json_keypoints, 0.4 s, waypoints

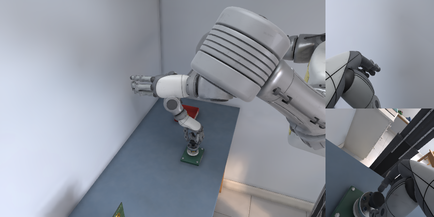R 519 -15 108, 0 1 -100, -99 -15 0, 25, tips 14 22 134, 16 79 135, 7 47 80, -11 43 71. L 550 255 570, 85 -47 -25, -49 -87 -4, 104, tips 9 10 133, 25 -112 135, 7 -113 135, -11 -113 131. Base. Camera 117 831 936, 47 -68 -56, -84 -55 -3
{"right": {"points": [519.2, -16.7, 228.3, 541.1, -11.9, 108.4, 497.0, -18.7, 108.3], "thumb": [13.9, 22.0, 134.2], "index": [16.4, 78.8, 135.1], "middle": [6.9, 46.8, 80.1], "ring": [-10.6, 43.3, 71.2]}, "left": {"points": [448.2, 310.8, 599.5, 520.0, 201.0, 567.7, 580.4, 308.9, 572.5], "thumb": [8.8, 9.9, 133.1], "index": [24.9, -112.5, 134.8], "middle": [6.5, -112.6, 135.3], "ring": [-11.3, -113.3, 131.3]}, "base": [0.0, 0.0, 0.000]}

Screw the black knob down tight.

{"right": {"points": [519.3, -14.6, 229.2, 530.3, 4.8, 109.3, 508.4, -34.0, 109.2], "thumb": [13.8, 22.7, 134.3], "index": [16.2, 78.8, 135.0], "middle": [6.9, 46.9, 80.2], "ring": [-10.6, 43.3, 71.3]}, "left": {"points": [448.1, 310.3, 599.8, 519.8, 200.4, 567.9, 580.3, 308.2, 572.7]}, "base": [-0.1, 0.0, 0.000]}
